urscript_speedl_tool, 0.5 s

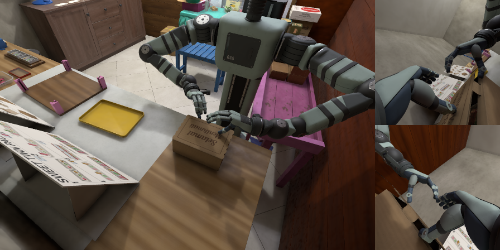R 67 462 496, 14 53 -84, 9 -85 -52, 71, tips 14 -2 103, 18 81 105, 3 81 105, -11 82 102. L 112 448 429, -81 58 9, 58 82 -6, 72, tips 13 3 105, 18 -82 106, 3 -82 105, -11 -82 102. Base. Camera 1380, 2 73 69, 100 -3 0

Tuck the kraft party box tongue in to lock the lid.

speedl(in_tool([-0.003, 0.003, 0.003, 0.00, 0.00, 0.00]), a=5) # right
rq_move(0) # right
set_thumb([0.000, 0.000, 0.000]) # right
set_index([0.000, 0.000, 0.000]) # right
set_middle([0.000, 0.000, 0.000]) # right
set_ring([0.000, 0.000, 0.000]) # right
speedl(in_tool([0.002, 0.004, 0.001, 0.00, 0.00, 0.00]), a=5) # left
rq_move(23) # left
set_thumb([0.000, 0.000, 0.000]) # left
set_index([0.000, 0.000, 0.000]) # left
set_middle([0.000, 0.000, 0.000]) # left
set_ring([0.000, 0.000, 0.000]) # left
set_base([0.000, 0.000, 0.000])
